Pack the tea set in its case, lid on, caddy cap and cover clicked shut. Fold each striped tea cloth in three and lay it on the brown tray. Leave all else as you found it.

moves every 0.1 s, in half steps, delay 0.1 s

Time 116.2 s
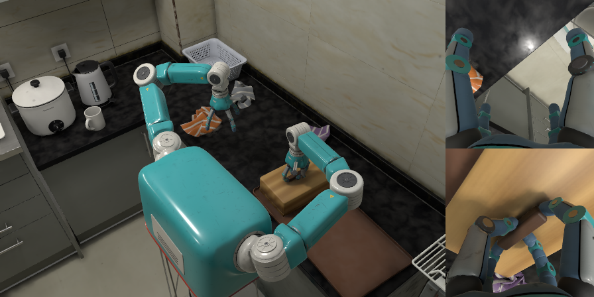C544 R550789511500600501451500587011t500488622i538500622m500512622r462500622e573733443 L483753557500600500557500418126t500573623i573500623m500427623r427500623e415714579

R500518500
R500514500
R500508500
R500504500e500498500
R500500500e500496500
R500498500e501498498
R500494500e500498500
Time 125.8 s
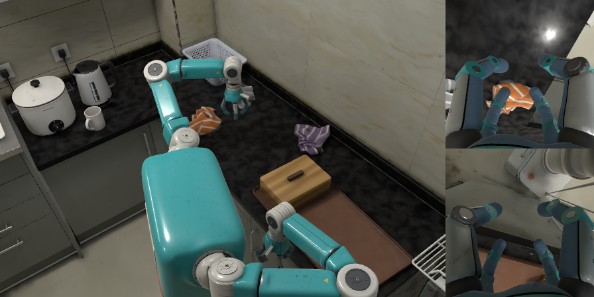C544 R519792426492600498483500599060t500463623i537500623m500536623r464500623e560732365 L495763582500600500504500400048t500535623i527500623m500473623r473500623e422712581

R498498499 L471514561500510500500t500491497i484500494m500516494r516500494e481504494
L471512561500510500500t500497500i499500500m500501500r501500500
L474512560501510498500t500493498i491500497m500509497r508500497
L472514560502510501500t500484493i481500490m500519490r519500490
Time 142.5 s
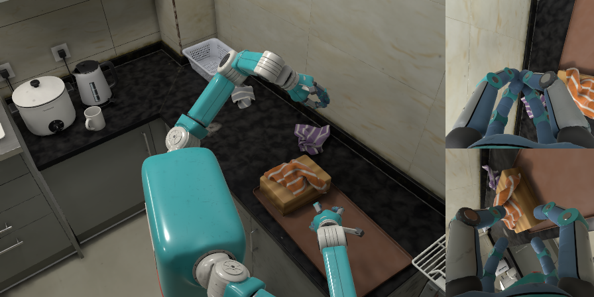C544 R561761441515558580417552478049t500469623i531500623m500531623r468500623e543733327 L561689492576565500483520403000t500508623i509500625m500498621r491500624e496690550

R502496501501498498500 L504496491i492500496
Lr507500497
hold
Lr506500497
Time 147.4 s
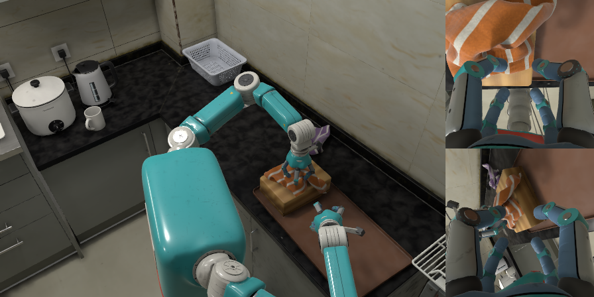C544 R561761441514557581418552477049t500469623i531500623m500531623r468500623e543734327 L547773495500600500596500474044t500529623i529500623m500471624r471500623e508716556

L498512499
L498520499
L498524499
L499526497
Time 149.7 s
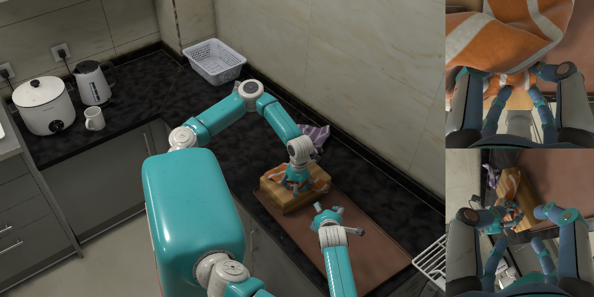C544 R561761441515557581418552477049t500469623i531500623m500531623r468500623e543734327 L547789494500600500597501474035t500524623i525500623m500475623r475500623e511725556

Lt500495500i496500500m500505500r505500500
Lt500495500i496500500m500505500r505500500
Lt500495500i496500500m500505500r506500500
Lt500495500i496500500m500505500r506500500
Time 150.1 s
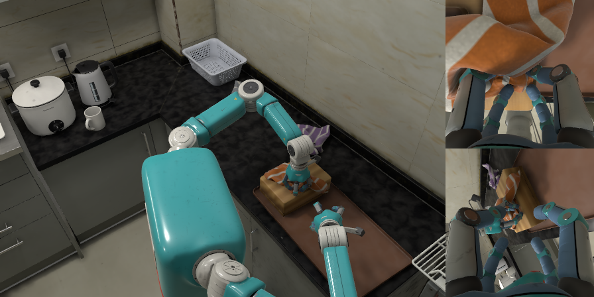C544 R561761441515557581418552477049t500469623i531500623m500531623r468500623e543734327 L547789494500600500596501474025t500518623i522500623m500480623r480500623e511725556

Lt500495500i495500500m500506500r506500500
Lt500495499i495500500m500506499r506500499
Lt500494499i495500500m500506499r507500499
Lt500494500i495500500m500507500r507500500
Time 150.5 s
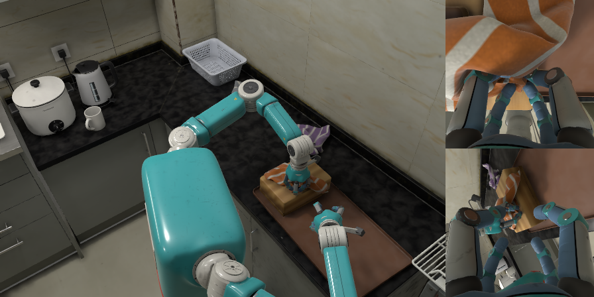C544 R561761441515557581418552477049t500469623i531500623m500531623r468500623e543734327 L547789494500600500596500474016t500513624i518500623m500484624r485500624e511725556

L497500501t500495500i494500500m500506500r506500500
Lt500494499i493500499m500507499r507500499
Lt500497498i492500498m500509498r503500498
L497502501500500500500t500496498i494500497m500506497r507500497
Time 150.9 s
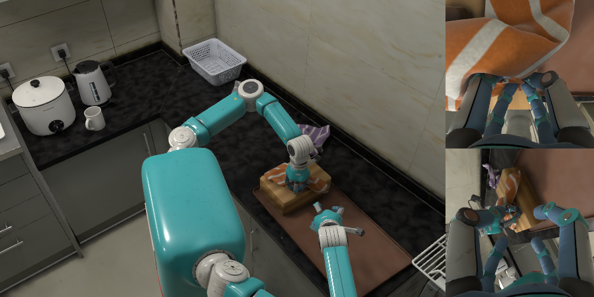C544 R561761441515557581418552477049t500469623i531500623m500531623r468500623e543734327 L547789494500600500596500474010t500511624i516500625m500487626r487500625e511725556

Lt500481489i474500484m500527483r527500483
Lt500470477i460500465m500540463r541500464
Lt500465468i455500452m500546448r544500449
Lt500468470i459500455r543500451
Li460500457r542500452
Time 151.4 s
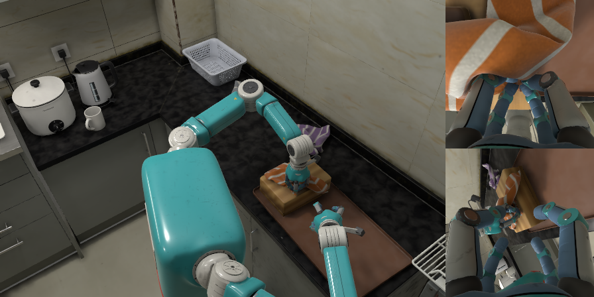C544 R561761441515557581418552477049t500469623i531500623m500531623r468500623e543734327 L547789494500600500596500474004t500506622i509500621m500489624r492500623e511725556

Lm500544449
Li461500458
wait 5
L498494499
L498486499
L498474499
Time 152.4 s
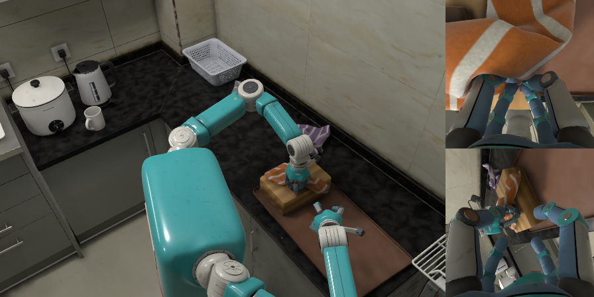C544 R561761441515557581418552477049t500469623i531500623m500531623r468500623e543734327 L547788494500600500596500474004t500506622i509500621m500489625r492500623e511724556

L498464499
L497454497
L497448497
L497442497
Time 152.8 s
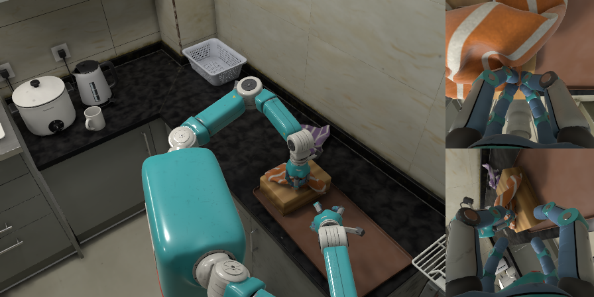C544 R561761441514557581418552477049t500469623i531500623m500531623r468500623e543734327 L547782494500600500596500474004t500506622i509500621m500489624r492500623e510721556

L499436497
L500436496501504498500
L502438496501510498500r542500453e493466490
L503442497503514497500
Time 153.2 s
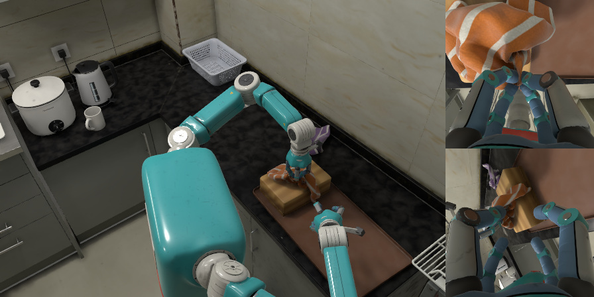C544 R561761441515557581418552477049t500469623i531500623m500531623r468500623e543734327 L547769493500600500596500473004t500506622i509500621m500489625r492500623e509715555

L505446498503518497500
L506450496504522495500
L508452497505526493500
L512456499505530493500
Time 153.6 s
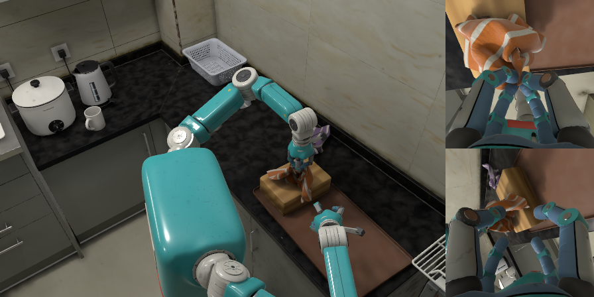C544 R561761441514557581418552477049t500469623i531500623m500531623r468500623e543734327 L548757493503600502592498460004t500506622i509500621m500489625r492500623e508709553

L512458499505534493500
L512458499505534493500
L512456499508534492500
L512456499508534492500
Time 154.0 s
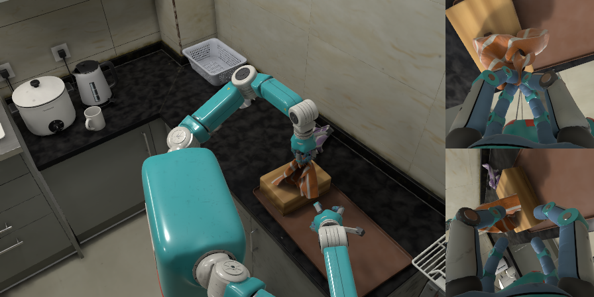C544 R561761441515557581418552477049t500469623i531500623m500531623r468500623e543734327 L551748492509600505579496439004t500506622i509500621m500489624r493500622e508706550

L512458499505534493500
L513458499505534493500
L513458499505534493500
L512458499507534494500
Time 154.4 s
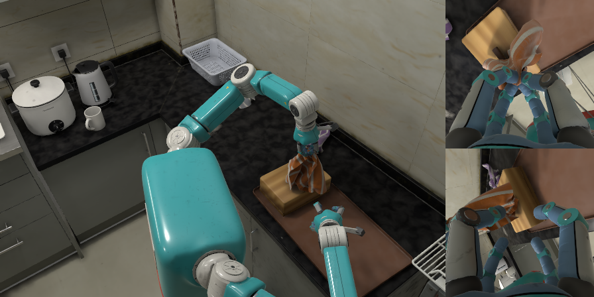C544 R561761441515557581418552477049t500469623i531500623m500531623r468500623e543734327 L555739492516599506560495420004t500506622i509500621m500489624r493500622e507703548

L512458499508534492500
L512458497506532492500
L513458495506532492500
L515458491508534492500
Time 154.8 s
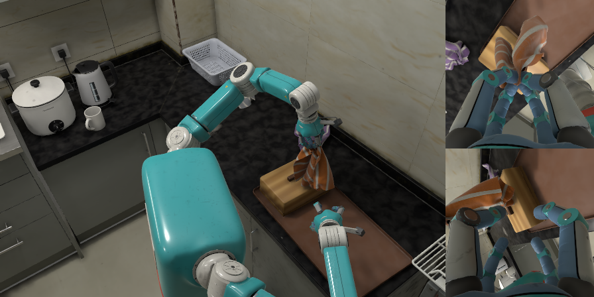C544 R561761441515557581418552477049t500469623i531500623m500531623r468500623e543734327 L558731492522597506538497408004t500506622i508500621m500489624r493500622e507700546

L516458489510534493500
L516460488510532491500
L517460486510532491500
L517460486508530491500
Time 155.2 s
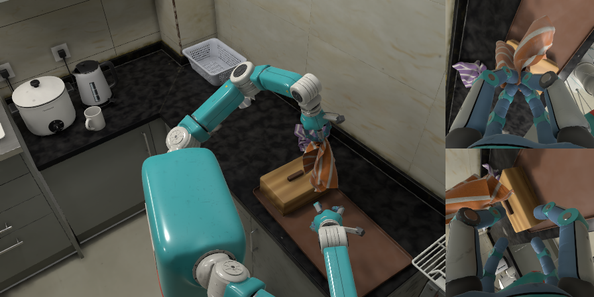C544 R561761441515557581418552477049t500469623i531500623m500531623r468500623e543734327 L562722490529595505514501401004t500506622i508500621m500489624r493500622e507697542

L517464486508528491500
L515468487508524491500
L513472486508522492500r540500454
L511474490507518494500
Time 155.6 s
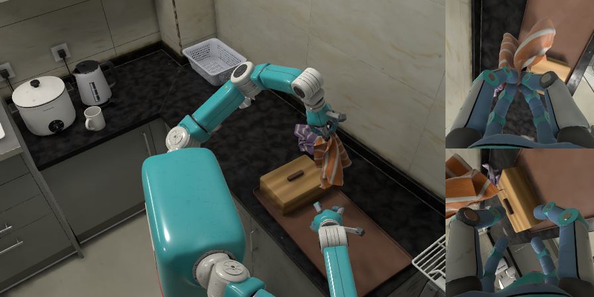C544 R561761441515557581418552477049t500469623i531500623m500531623r468500623e543734327 L566715487537593505494508401004t500506622i508500621m500489624r493500622e508694538

L508476491507516494500
L508480492506514496500
L505484493503512497500
L504488495502508496500
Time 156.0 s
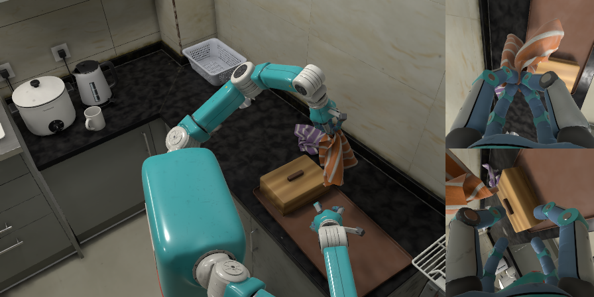C544 R561761441515557581418552477049t500469623i531500623m500531623r468500623e543734327 L569710485541591504481513403004t500506622i509500621m500489624r493500622e508693535

L502490496502506496500
hold
hold
L498498499
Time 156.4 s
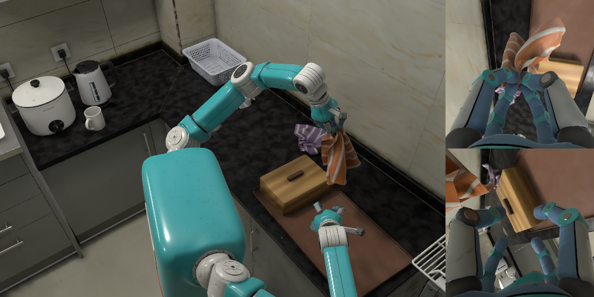C544 R561761441514557581418552477049t500469623i531500623m500531623r468500623e543734327 L570708484543590503477514404004t500506622i509500621m500489624r493500622e508692534

hold
hold
hold
hold
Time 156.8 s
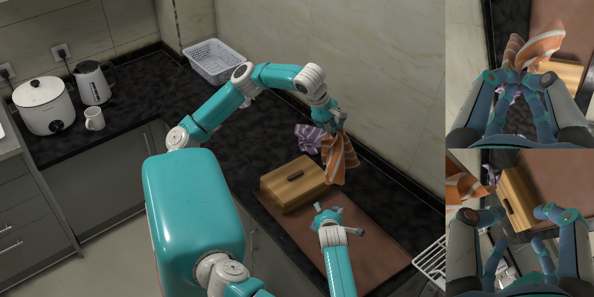C544 R561761441514557581418552477049t500469623i531500623m500531623r468500623e543734327 L570709484543590503477514404004t500506622i509500621m500489624r493500622e508692534

hold
hold
L498496499
hold
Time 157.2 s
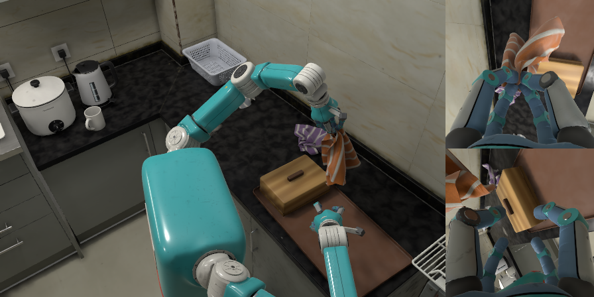C544 R561761441514557581418552477049t500469623i531500623m500531623r468500623e543734327 L570709484543590503477514404004t500506622i509500621m500489624r493500622e508692534

hold
hold
hold
hold
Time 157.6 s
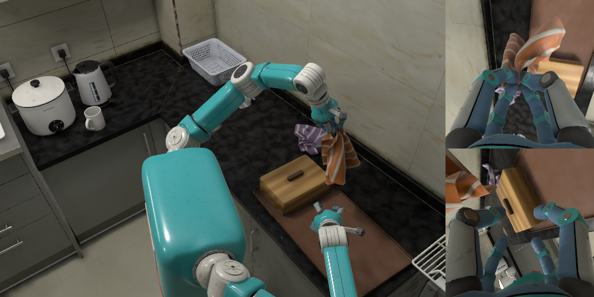C544 R561761441514557581418552477049t500469623i531500623m500531623r468500623e543734327 L570709484543590503477514404004t500506622i509500621m500489624r493500622e508692534

hold
hold
hold
hold
hold
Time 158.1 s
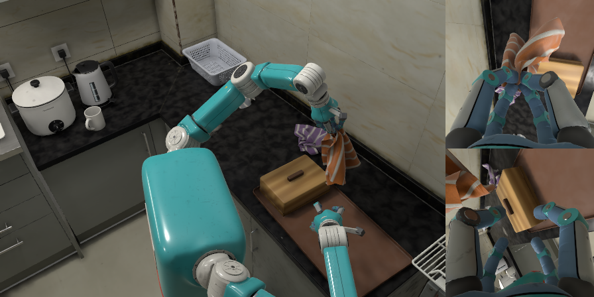C544 R561761441514557581418552477049t500469623i531500623m500531623r468500623e543734327 L570709484543590503477514404004t500506622i509500621m500489624r493500622e508692534

hold
hold
hold
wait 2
R497496501t500502500i498500500m500498500r501500500 L498498499500498500500
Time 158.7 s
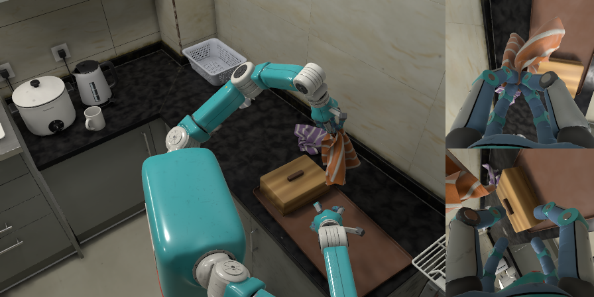C544 R561761441514557581418552477049t500469623i531500623m500531623r468500623e543734327 L570709484543590503477514404004t500506622i509500621m500489624r493500622e508692534

R497496501501500498500t500506500i495500500m500495500r505500500 L498498499499496502500
R498494504501502498500 L498496499497492501500
R498492504503504499500i495500500m500495500r505500500 L498496499496490500500
R498490505t500503499i496500499m500496499r504500499 L498496499494488499500
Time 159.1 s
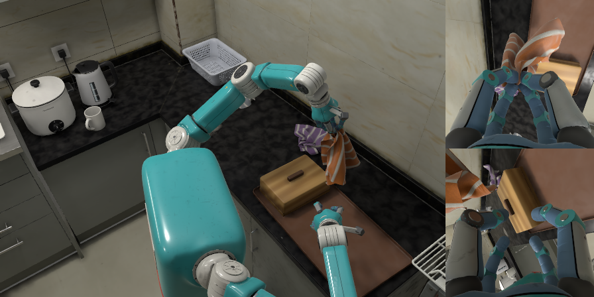C544 R561760442516557581418553478040t500474623i527500623m500527623r472500623e543734328 L570709484542591504482513403004t500506622i509500621m500489624r493500622e508692533

R498490505503504499500t500510496i486500495m500486495r514500495 L498498499494484499500
R499488508503506497500t500501500i499500500m500499500r501500500 L498498499492482499500
R496488509503506497500t500498501 L497496501492480499500
R498486510502506496500 L497496501491476500500
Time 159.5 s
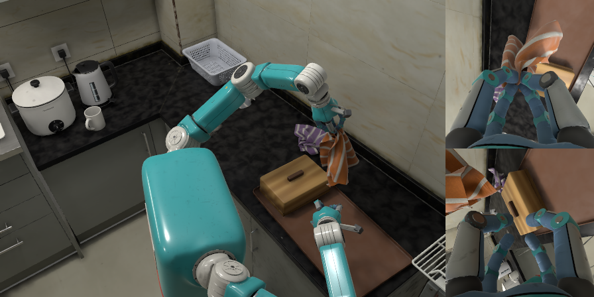C544 R561759444519555581418555483028t500479622i520500621m500520621r479500621e544734329 L570709484541591504494507400004t500506622i509500621m500489624r494500622e508692533

R498486510503506497500 L498496499489472500500
R497486512503506497500 L498498499489472500500
R497486512503506497500 L498498499489474500500
R497484512504506495500 L498496499487474499500
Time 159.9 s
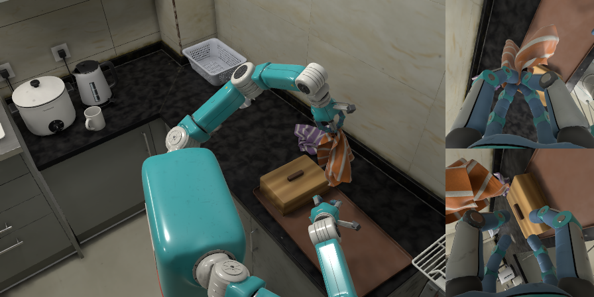C544 R561756446524553581419557488036t500476623i524500623m500524623r475500623e545734331 L570709484540591505514500401004t500506622i509500621m500489624r494500622e508692532

R497484512504508495500 L496496498487472499500
R497484512503508497500 L497496501489472500500
R499484513503506497500 L498498499489472500500
R500484511503506497500 L498498499489472500500
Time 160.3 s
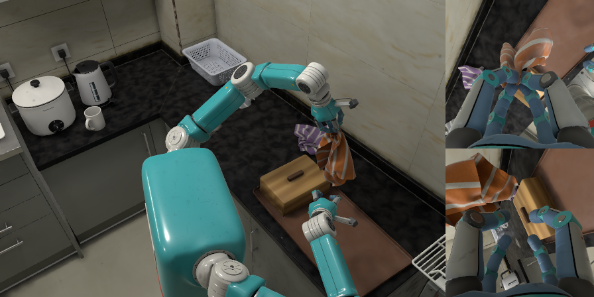C544 R561753449530550581420559494036t500475623i524500623m500524623r475500623e547735334 L570709484539592505534491406004t500506622i509500621m500489624r494500622e508691532

R498486510503508497500 L498496499489472500500i461500459
R495486511503508497500 L498496499489474500500
R497484512503506497500 L498496499489474500500
R497484512506506496500 L498498499487472499500
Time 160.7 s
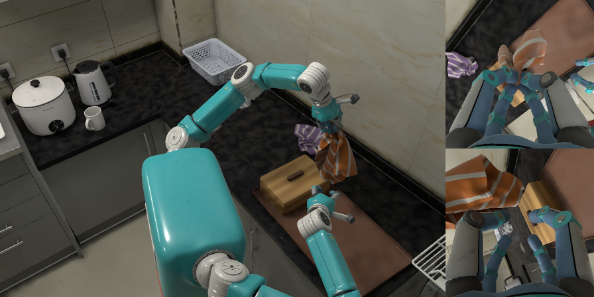C544 R561750451535547581421561500036t500475623i524500623m500524623r475500623e550735337 L570709484538592505552483416004t500506622i509500621m500489624r494500622e508691531

R497484512506508496500 L498498499487472499500
R497486512503508497500 L497496501488472501500
R499484513503506497500 L498496499488472501500
R500484511503506497500 L496498498489474500500r539500455
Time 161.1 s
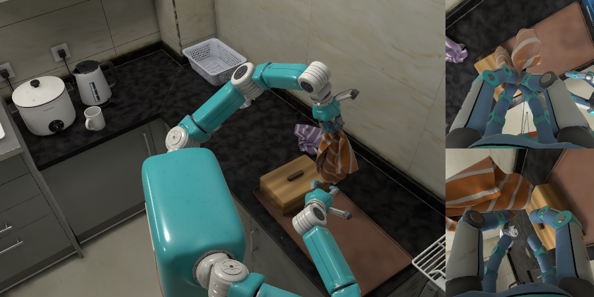C544 R561748454541543581422563506036t500475623i524500623m500524623r475500623e552736341 L570708484536593505569477431003t500506622i509500621m500489624r494500622e508691531

R498484510503508497500 L498496499489474500500
R497486512503508497500 L497496501489474500500
R497486512503506497500 L498496499489474500500
R498486510503506497500 L498496499490476498500
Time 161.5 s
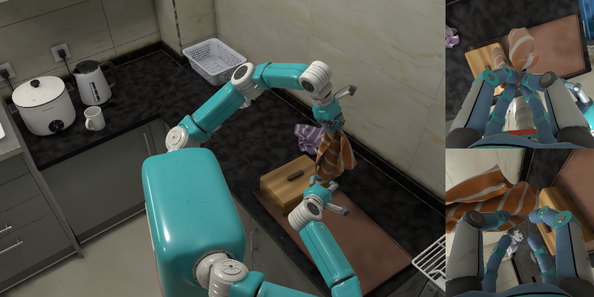C544 R561745457546540579424564512036t500475623i524500623m500524623r475500623e554737345 L569709484535594504581472448003t500506622i509500621m500489624r494500622e508691530

R498486510503506497500 L498498499490478498500e497494503
R496488509503506497500 L498498499491480500500
R497490507503504497500 L498496499493480501500
R498492505503504497500 L498498499494482499500
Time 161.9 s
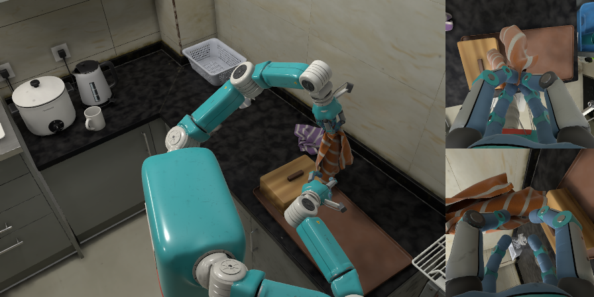C544 R561742459550537578426565517036t500475623i524500623m500524623r475500623e556737350 L570709484535594504588469464003t500505622i509500621m500489624r494500622e507690530

R498490505 L496498498494486499500
R497490507501504498500 L497496501494488499500
R498492505 L498496499496488500500t500470472
R498494504501502498500 L498498499496490500500
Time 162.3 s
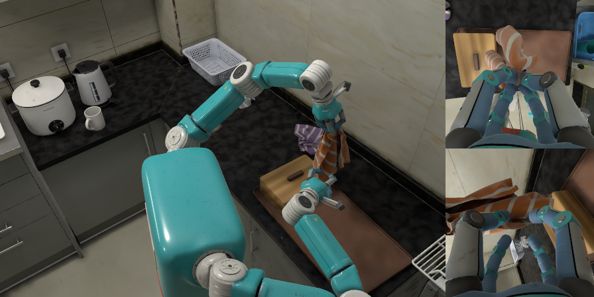C544 R561741460553535577428566519036t500475623i524500623m500524623r475500623e557736352 L570708484534594503591467476003t500505622i509500621m500489624r494500622e507690530

R499494502501502498500 L498498499497492501500
L497496501498494499500
R497496501 L496496498498496499500
hold
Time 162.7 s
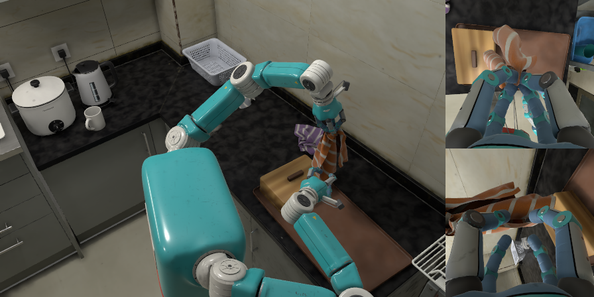C544 R561741461554535577428567520036t500475623i524500623m500524623r475500623e558736354 L570709484534594503593467481003t500505622i509500621m500489624r494500622e507690530

hold
hold
hold
hold
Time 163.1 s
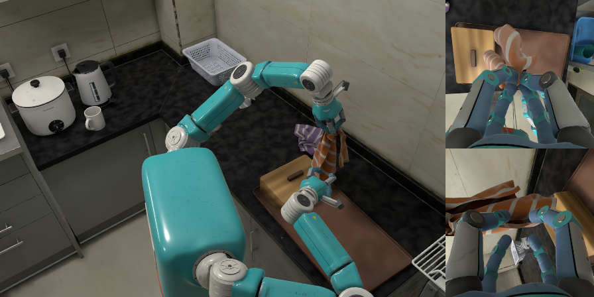C544 R561740461554534577428567520036t500475623i524500623m500524623r475500623e558736354 L569709484534594503593467482003t500505622i509500621m500489624r494500622e507690530

hold
hold
hold
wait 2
R505498504t500494500i506500500m500507500r494500500
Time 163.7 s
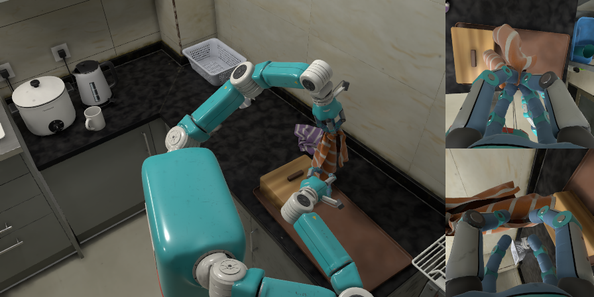C544 R561740461554534577428567520036t500475623i524500623m500524623r475500623e558736354 L569709484534594503593467482003t500505622i509500621m500489624r494500622e507690530

R511498509500498500500
R517498516500494500500
R522500520500492500500
R525500522500492500500m500501500
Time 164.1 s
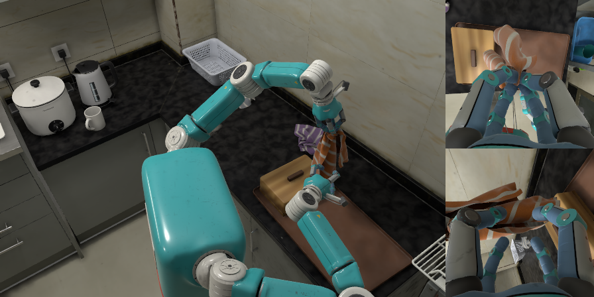C544 R565741463552535578428567518048t500470623i530500623m500530623r470500623e558737354 L569709484534594503593467482003t500505622i509500621m500489624r494500622e507690530

R529500524500490500500
R527500523503490499500
R523500521503492499500
R519498517500494500500
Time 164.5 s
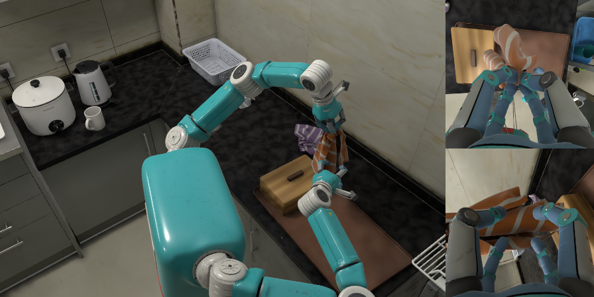C544 R571741469546534582427566514048t500470623i530500623m500531623r469500623e558738355 L569709484534594503593467482003t500505622i509500621m500489624r494500622e507690530

R513498515500496500500
R510498511500496500500
R508498506
hold
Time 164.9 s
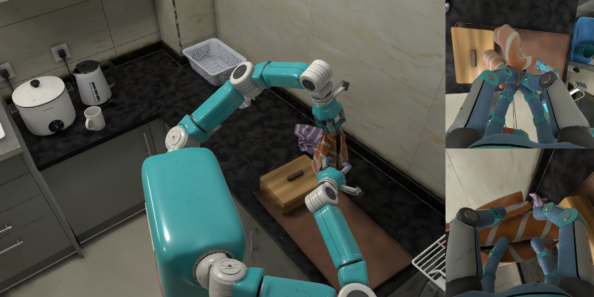C544 R574741472543534584426566511048t500470623i530500623m500531623r469500623e559738357 L569709484534594503593467482003t500505622i509500621m500489624r494500622e507690530

hold
R497496501
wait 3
R500498504t500505500i496500500m500496500r504500500
R504502511
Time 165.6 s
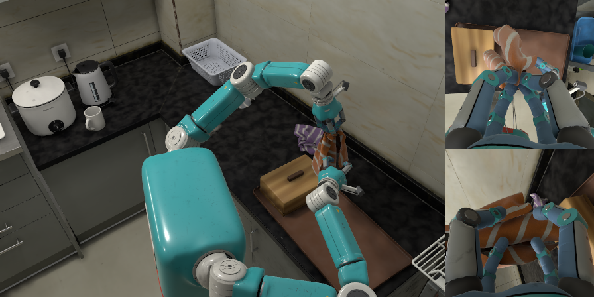C544 R575741472543534584426566511048t500470623i530500623m500531623r469500623e559738357 L569709484534594503593467482003t500505622i509500621m500489624r494500622e507690530

R507504518t500505500i496500500m500495500r504500500
R507504523t500504500i496500500m500495500r504500500
R509504524t500503500i496500500m500496500r504500500
R511504525t500504499i495500499m500495499r505500499
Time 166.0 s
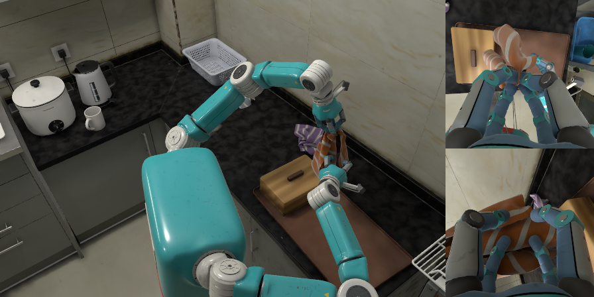C544 R576743476543534584426566511038t500475623i526500623m500526623r473500623e560739361 L570709484534594503593467482003t500505622i509500621m500489624r494500622e507690530

R514504523t500512495i483500493m500484493r516500493
R515502522t500503499i496500499m500496499r504500499
R517502521t500497502i503500502m500502502r498500502
R518500519t500493503
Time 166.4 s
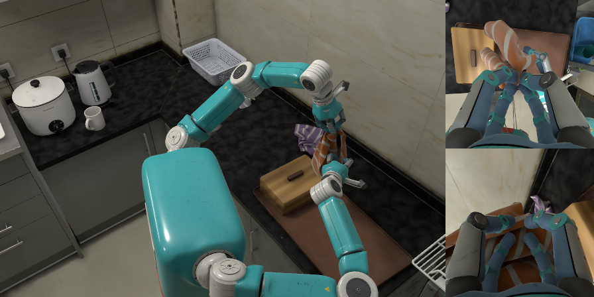C544 R580744481543534584426566511018t500484620i515500620m500515619r484500619e561740366 L569709484534594503593467482003t500505622i509500621m500489624r494500622e507690530

R516500514i505500502m500505502
R509498508
R505498504
hold
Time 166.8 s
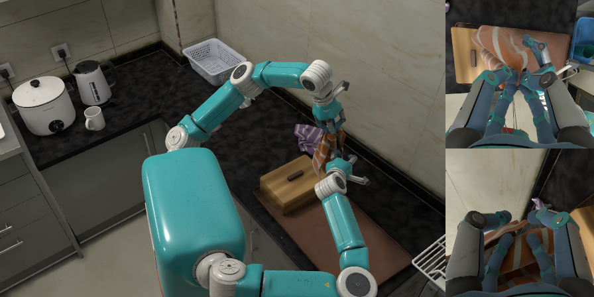C544 R583745484543534584426566511032t500477623i522500623m500522623r478500623e561740369 L570709484534594503593467482003t500505622i509500621m500489624r494500622e507690530

hold
hold
hold
hold
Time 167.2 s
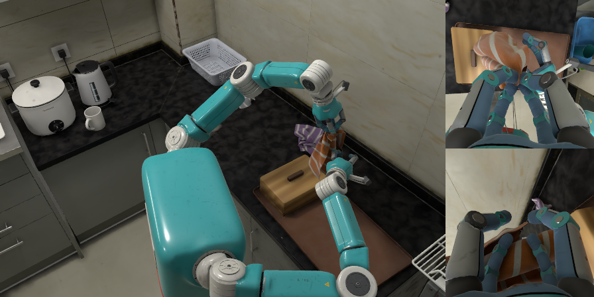C544 R584745484543534584426566511033t500477623i522500623m500523623r478500623e561740369 L569709484534594503593467482003t500505622i509500621m500489624r494500622e507690530

hold
hold
hold
hold
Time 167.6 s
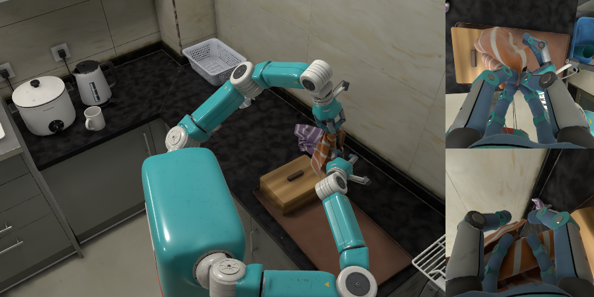C544 R584745484543534584426566511033t500477623i522500623m500523623r478500623e561740369 L569709484534594503593467482003t500505622i509500621m500489624r494500622e507690530

R497496501
hold
hold
hold
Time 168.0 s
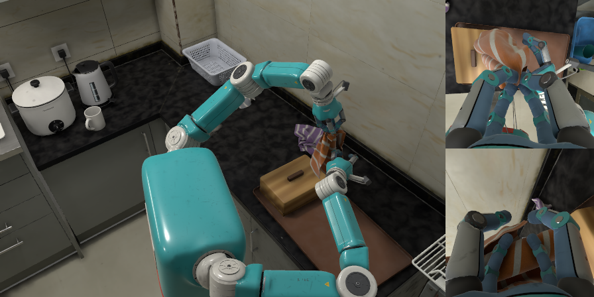C544 R584745484543534584426566511033t500477623i523500623m500523623r478500623e561740369 L569709484534594503593467482003t500505622i509500621m500489624r494500622e507690530

hold
hold
hold
hold
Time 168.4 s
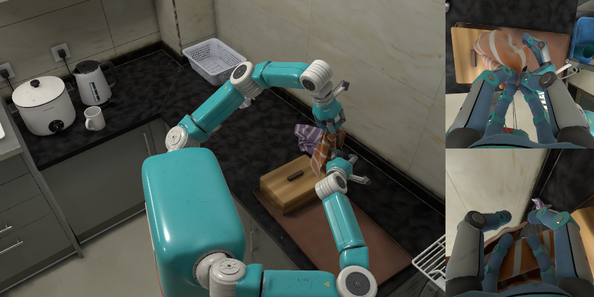C544 R584745484543534584426566511033t500477623i523500623m500523623r478500623e561740369 L569709484534594503593467482003t500505622i509500621m500489624r494500622e507690530

hold
R496496498500496500500
R496496500500492500500
R497498503498488499500
